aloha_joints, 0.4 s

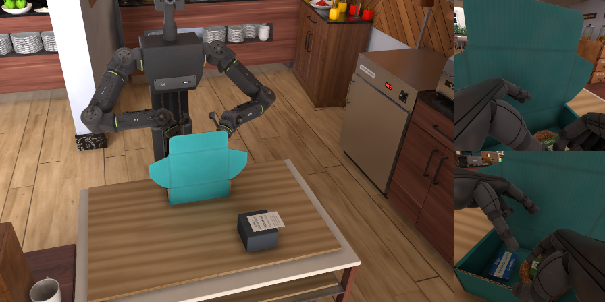R joints 51 36 -71 118 24 -65 97, 494 1 129, 6 54 -84, 100 -10 1, 22, tips 13 16 104, 13 63 105, 5 37 63, -8 34 56, -18 33 50. L joints 43 40 -55 106 47 -36 67, 554 25 168, 4 -75 -66, -99 7 -14, 81, tips 13 9 104, 20 -85 106, 6 -87 105, -8 -34 55, -18 -33 50. Torso joints 861. Base. Camera 1822 -269 1073, -79 25 -56, 28 96 2
[0.755, 0.694, -0.962, 1.851, 0.822, -0.629, 1.163, 1.00, 0.013, 0.009, 0.104, 0.020, -0.085, 0.106, 0.006, -0.087, 0.105, -0.008, -0.034, 0.055, -0.018, -0.033, 0.050, 0.884, 0.628, -1.240, 2.063, 0.424, -1.130, 1.687, 0.27, 0.013, 0.016, 0.104, 0.013, 0.063, 0.105, 0.005, 0.037, 0.063, -0.008, 0.034, 0.056, -0.018, 0.033, 0.050, 0.861, 0.000, 0.000, 0.000]

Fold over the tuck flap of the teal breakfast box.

[0.873, 0.946, -0.942, 1.779, 1.642, -0.461, 0.460, 1.00, 0.013, 0.010, 0.104, 0.020, -0.087, 0.105, 0.006, -0.087, 0.105, -0.008, -0.034, 0.055, -0.018, -0.033, 0.050, 0.898, 0.523, -1.280, 2.011, 0.421, -1.161, 1.651, 0.27, 0.013, 0.015, 0.104, 0.013, 0.064, 0.105, 0.005, 0.037, 0.063, -0.008, 0.034, 0.055, -0.017, 0.033, 0.049, 0.862, 0.000, 0.000, 0.000]
